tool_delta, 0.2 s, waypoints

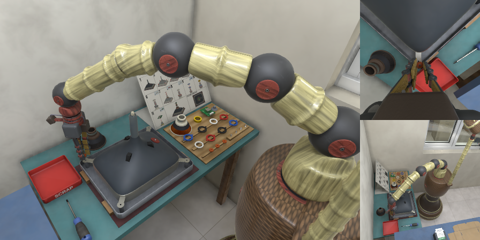R -348 740 675, 0 100 0, 0 0 -100, 18. Base. Camera 834, 3 63 77, 100 -5 0

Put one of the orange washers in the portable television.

R502496520500499500498 B501500500
